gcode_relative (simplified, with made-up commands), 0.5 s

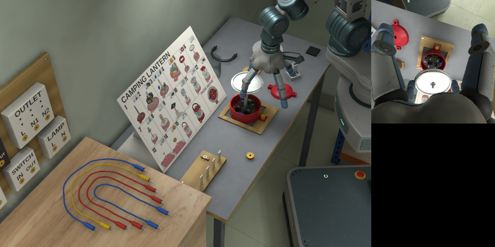R 419 -26 147, 2 0 -100, 89 46 1, 160, tips 0 -111 148, 110 0 149, 0 87 157, -88 0 157. Base. Camera 673 1286 1370, 1 -68 -73, -100 2 -3

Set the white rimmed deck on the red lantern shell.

G91 G1 X0.0 Y0.2 Z-24.6
